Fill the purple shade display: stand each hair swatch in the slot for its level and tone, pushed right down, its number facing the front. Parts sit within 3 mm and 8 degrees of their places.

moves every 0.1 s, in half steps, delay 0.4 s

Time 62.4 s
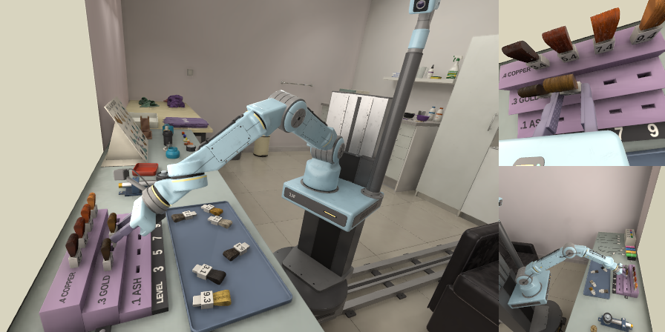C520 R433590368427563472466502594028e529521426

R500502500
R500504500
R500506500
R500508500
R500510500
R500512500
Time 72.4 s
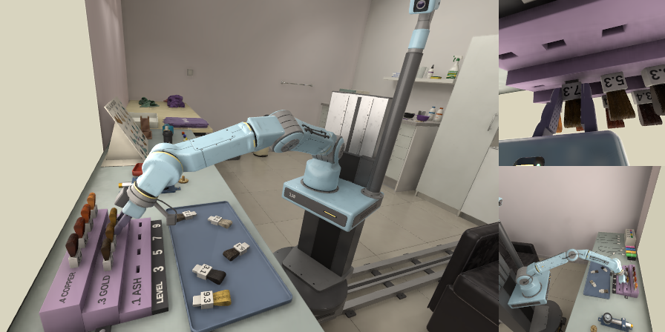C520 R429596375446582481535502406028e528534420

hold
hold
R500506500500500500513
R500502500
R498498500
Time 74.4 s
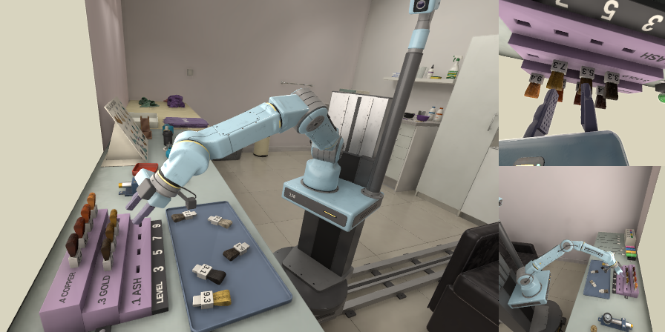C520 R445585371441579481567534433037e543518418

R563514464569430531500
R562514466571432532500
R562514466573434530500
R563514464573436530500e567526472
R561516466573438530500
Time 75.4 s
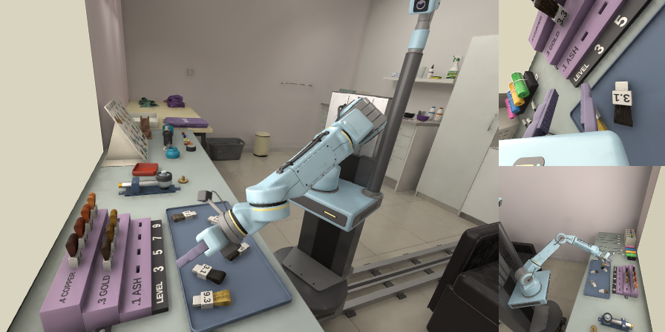C520 R479592351424563483512539591037e575521404

R505508497507496504500
hold
hold
hold
hold
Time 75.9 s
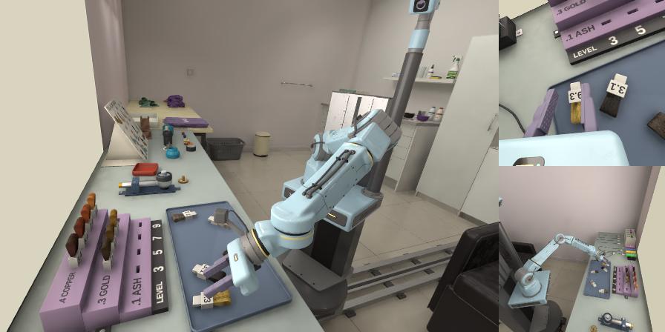C520 R488597347420558484480499598037e583526401

R500510502
R500520500
R500528500
R500530500
R500530500
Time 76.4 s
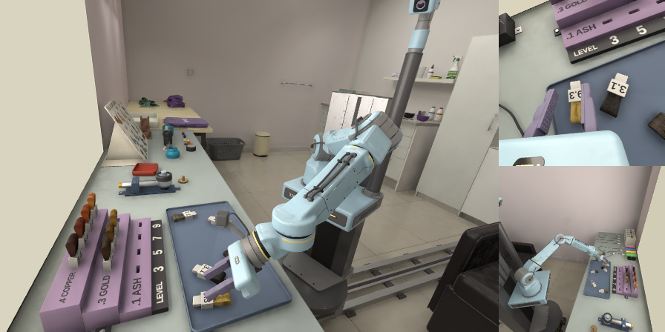C520 R488598346420557484480498598037e583527401

R500524498498500498500
R500514500
R500506500
hold
R500500500500500502483
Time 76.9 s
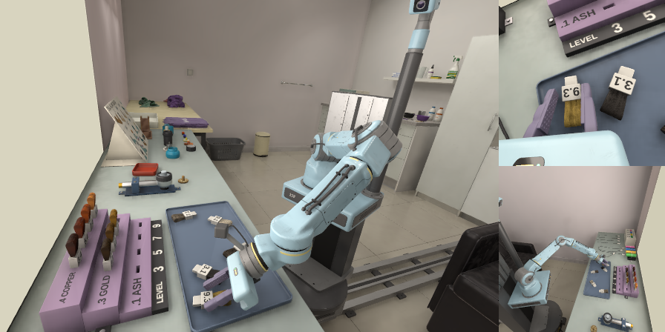C520 R488606346420558484480498598037e584533399

hold
hold
R500500500
hold
hold
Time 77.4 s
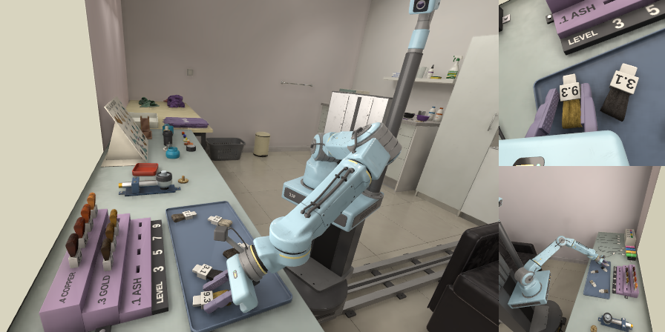C520 R488607346420558484480499598031e584534399

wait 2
R500492500
R500482500
R495472503497502497500
R490466508489508496500
R475464519472520490500
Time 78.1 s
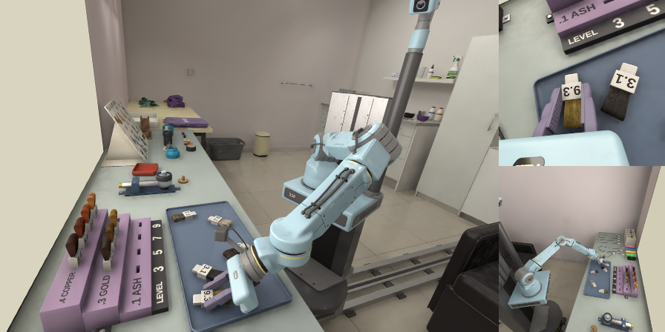C520 R488607346420558484480499598028e584534398

R459462530453534482500
R442466543436550474500
R434472551427560470500
R427480556421566469500
R427486554423568469500
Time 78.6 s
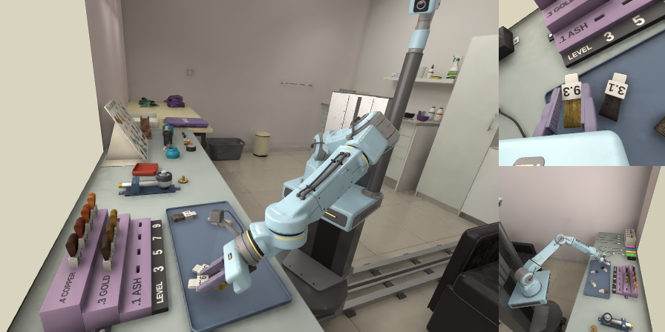C520 R484598349421560483491515598028e582527401

R429490552425568469500
R427488554425572468500
R427488554429574468500
R429488554431574467500
R429490552433576467500
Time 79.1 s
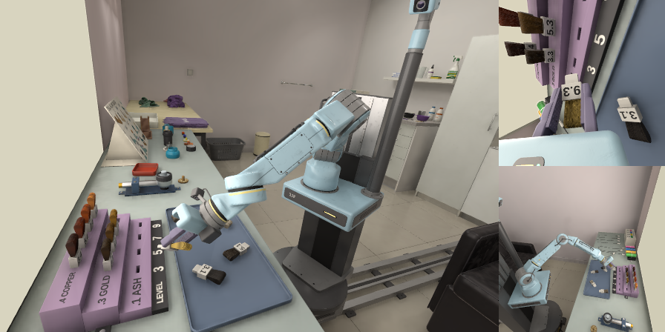C520 R466592363429569483552567553028e564517409

R427490554433578467500e438506532
R424496547439576469500e439522526
R421502542445572472500
R423508535452564475500
R435508525463550480500
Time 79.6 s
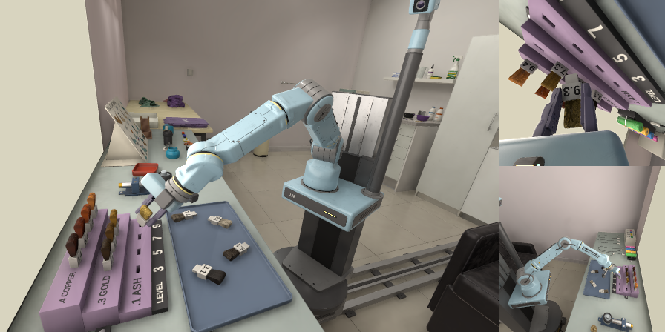C520 R446589378439577482575550458028e544512420

R456508513478532487500
R472508506489518494500
R488504499495508497500
hold
hold
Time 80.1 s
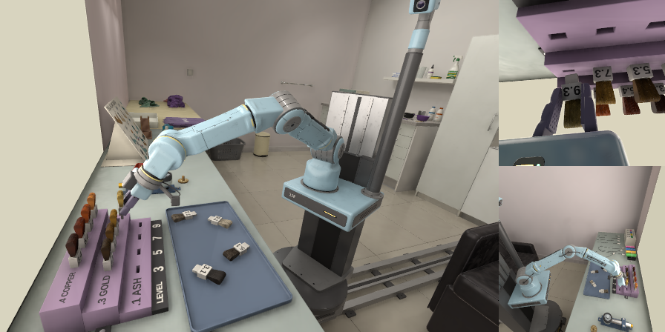C520 R427590388446582481541506409028e528522426

hold
R500500500
hold
hold
R500502500
R500506500
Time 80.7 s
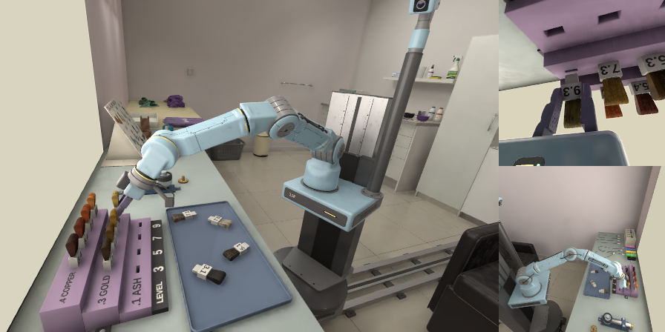C520 R424591388447583481536501407028e525526427

R500510500
R500512500
R500512500
R500512500
R500512500
R500512500
R500514500
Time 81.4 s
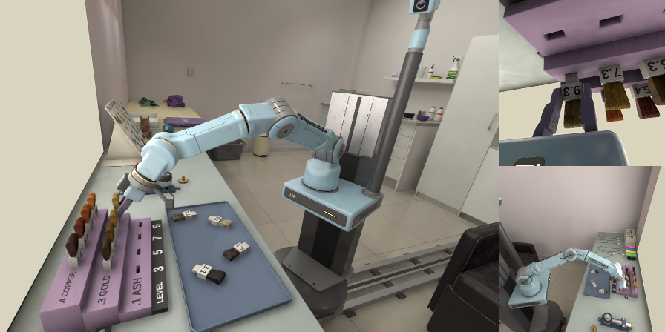C520 R424593388447583481536501407028e524527427

R500514500
R500514500
R500510500
R500510500
hold
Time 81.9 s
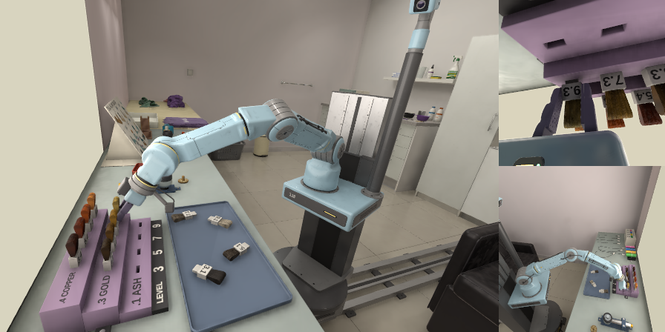C520 R424596388447582481536502407028e524528427

R500510500500500498490
hold
hold
hold
hold
R500506500500500498513
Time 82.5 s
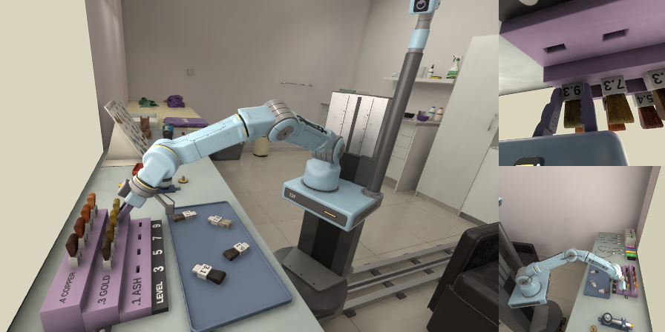C520 R424597388446582481536501407028e524528427

R500502500
R498498500
R500494498
R505492497
R511484496
R515476499
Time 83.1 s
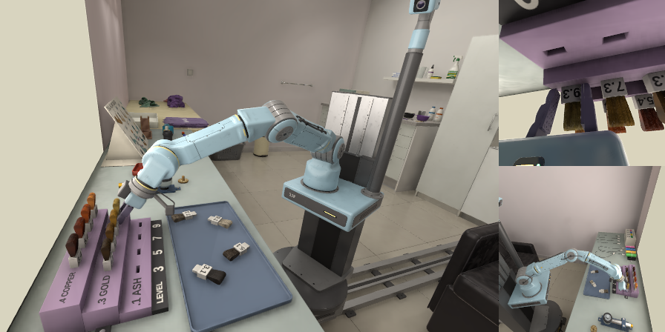C520 R425598388447583481536501407040e524529427

R516472501502500500500
R522472501507494504500
R531476497515484507500
R545484489534468513500
R559492482551452519496
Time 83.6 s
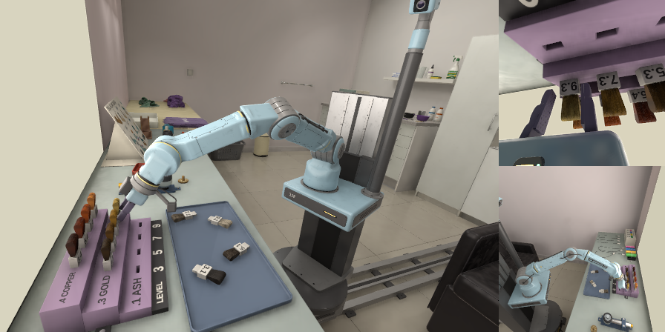C520 R426594387447583481536501407041e526526426

R571500472563440522500
R576506469573434522500
R581510466580432519500
R579510466581436515500
R579510468583438512500e584526453
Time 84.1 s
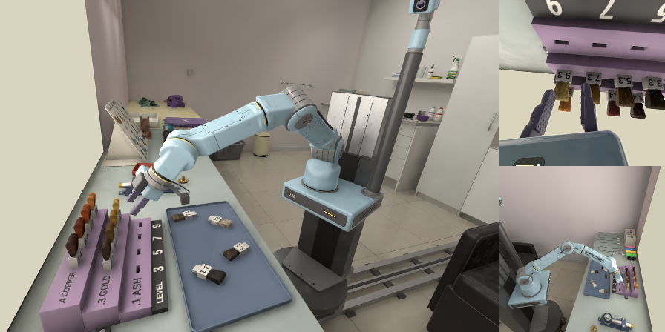C520 R437589385443581488555527421040e537518422

R579512466586438508500e579530458
R579510468587440504500e571526466
R576510469586444500500e563524475
R576512469585448496500e554526479
R574514469585450494500e547528480
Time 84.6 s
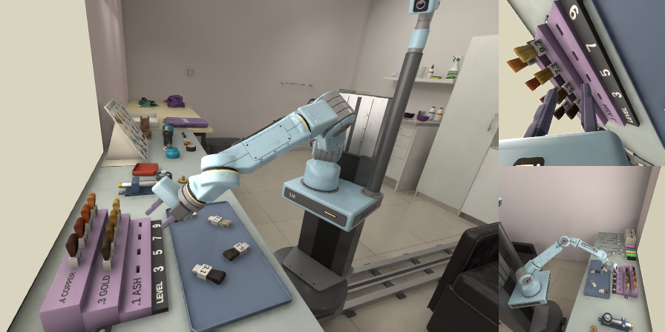C520 R458591377433574506574567503037e559520409

R560516476571460493500e534528483
R545520481555472491500
R527520487536482493500
R516514493519490496500
R507508497
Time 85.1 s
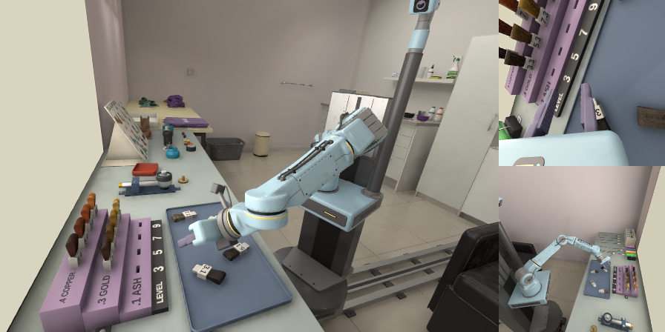C520 R479593368425562524550528582037e576527402

R502502498502500500500
hold
hold
hold
R500510500
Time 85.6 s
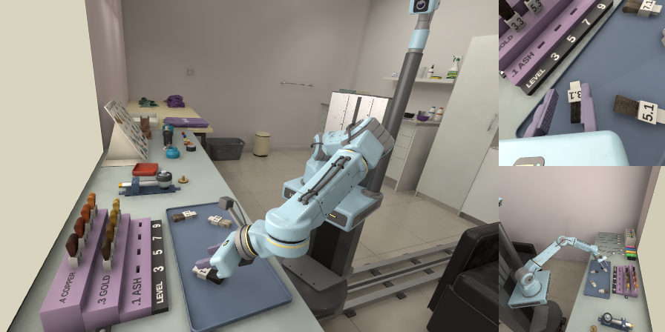C520 R486597365424557530536499593037e579531400

R500520500
R498528500
R498530500
R500530500
R500524500
R500514500
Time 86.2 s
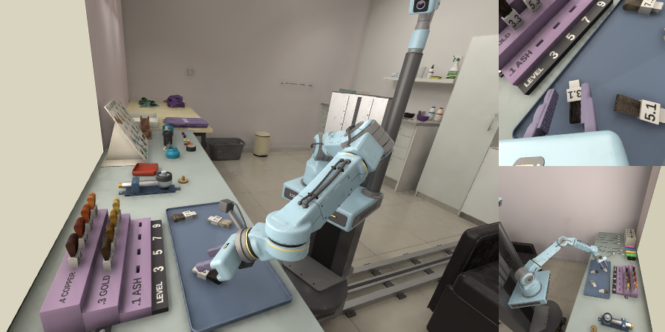C520 R487600365424557531536499593037e579534399

R500506500
hold
hold
R500500500500498500483
hold
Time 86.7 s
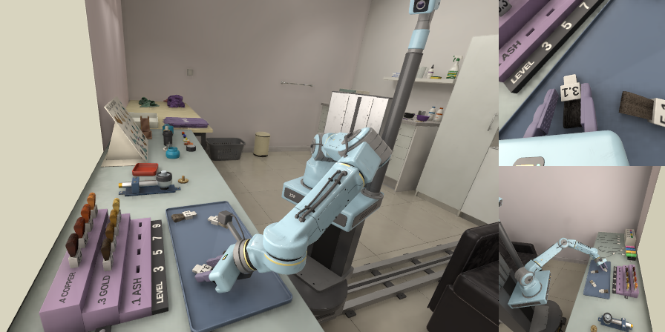C520 R486606365424557531536499593037e578537398

hold
hold
hold
hold
hold
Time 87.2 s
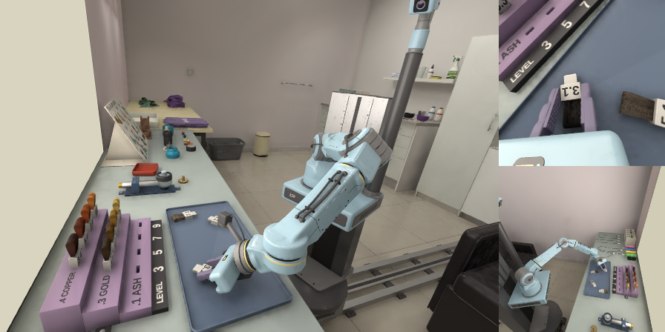C520 R486607365423557530535499593029e578537398

hold
R500492500
R500484502498502500500
R498474500494504501500
R492468498487506501500
R483464494468516505500
R471464492445530507500
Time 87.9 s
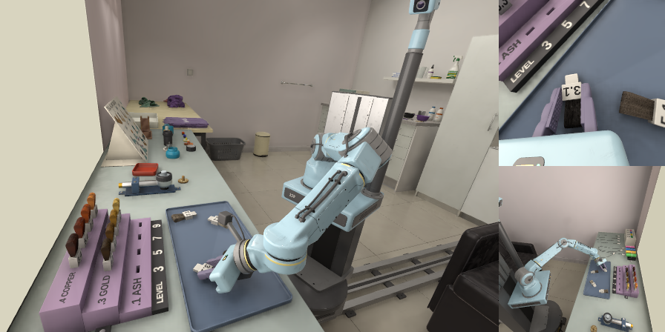C520 R486606365423557530535499593028e578537398

R462472488425542508500
R454480484412550508500
R450488483409556505500
R450492483410560501500e461500508
R450494483411562495500e457504509
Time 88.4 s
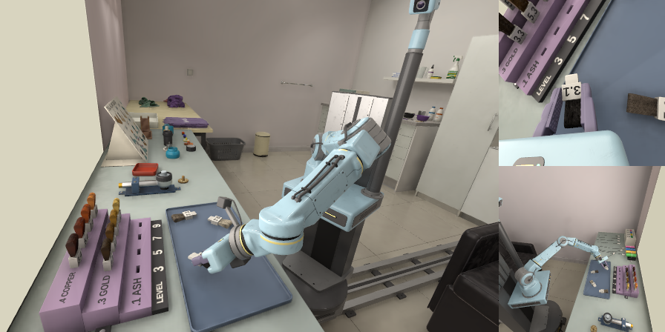C520 R483598363425561526547522585028e576531400

R450496483412564491500
R450498485415566488500
R450498483416570484500
R452498484420570481500
R454500484427566478500
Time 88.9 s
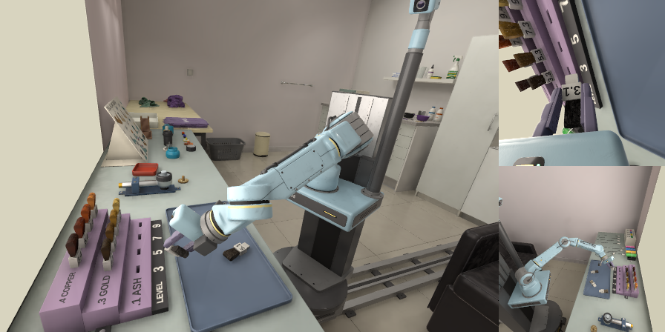C520 R470594359432573507573568508028e566529403

R462506486439556479500
R472512490453544482500
R483514494470528487500
R491510496485514495500
R497506497494506499500
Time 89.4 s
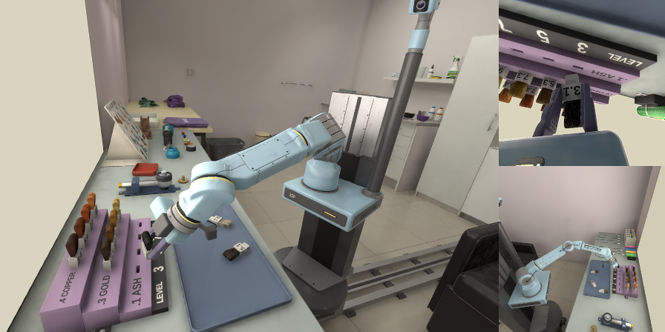C520 R456594355442581489555529422028e550532407

R498502500498502500500
hold
hold
hold
R500502500
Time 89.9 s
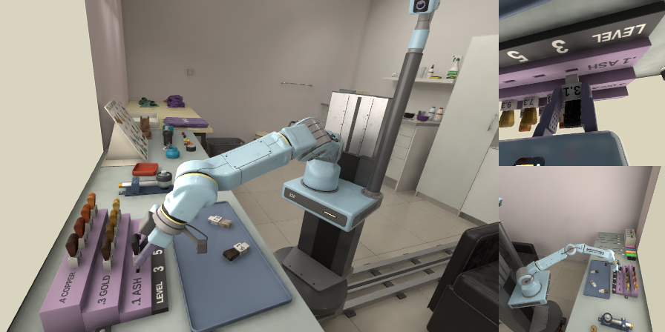C520 R452597353446582482535502407028e544536409

R500506500
R500508500
R502510500
R502510500
R500512498
R500512500
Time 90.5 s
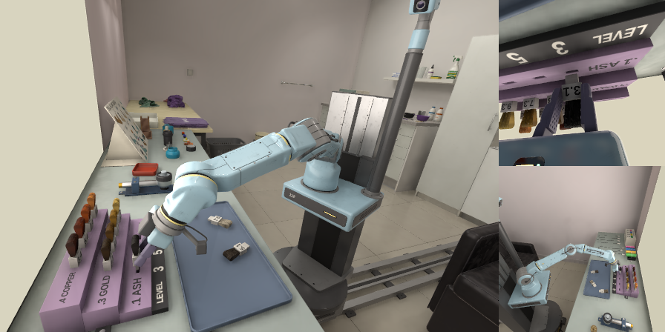C520 R452598353446582482535502406028e544536409

R500512500
R500512500
R500512500
R500512500
R500512500
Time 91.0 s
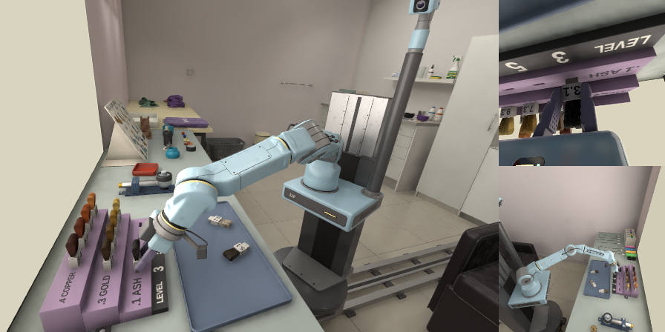C520 R452600353446582481535502407028e544538409

R500510500
hold
hold
R500506500500500498513
R500502500
R500500500
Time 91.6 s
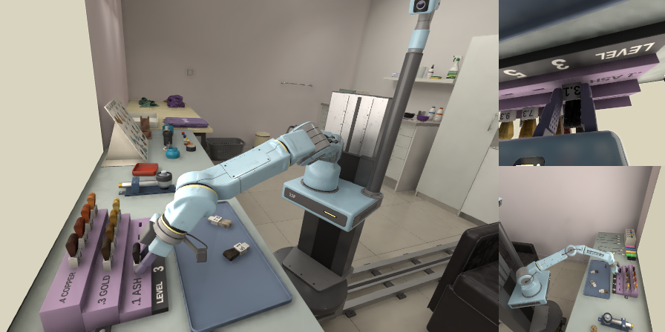C520 R452602353446582481535502406028e544539409

R500496498
R505492497
R509486496
R516476499498504498500
R523470507497512493500
R533470519492530482500
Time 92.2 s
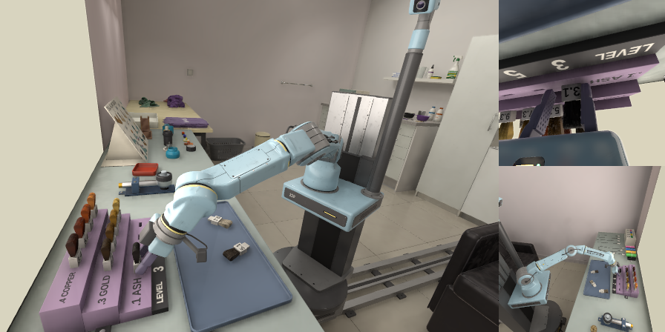C520 R452602353447582481535502406041e544539409

R545474528488550471500
R554482536485570464500
R559490539486584460496
R559496539490592461500
R557500541495598464500e506512493
